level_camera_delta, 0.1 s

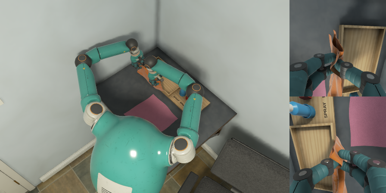R 58 1383 1031, 19 97 15, -75 24 -62, 0, tips 0 -3 144, 12 9 144, -12 8 146. L -52 1382 1165, 18 97 15, 75 -24 62, 0, tips 0 1 144, 12 -11 145, -12 -9 147. Base. Camera 1550, -1 83 55, 100 2 0

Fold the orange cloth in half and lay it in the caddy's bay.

R500500500501500500500t500517490i500490495m500485493 L500500500t500482489i500513494m500519491 B500500500
